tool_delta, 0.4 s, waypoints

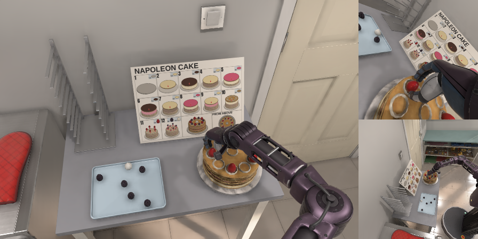R 106 790 542, 0 100 0, -53 0 85, 31, tips 13 17 104, 20 61 106, 5 61 106, -8 35 54, -18 33 49. Base. Camera 1721, -1 76 65, 100 1 0

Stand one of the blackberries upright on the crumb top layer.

R546499472500500500499t500500500i500500500m500500500r500499501l500500501 B500500500
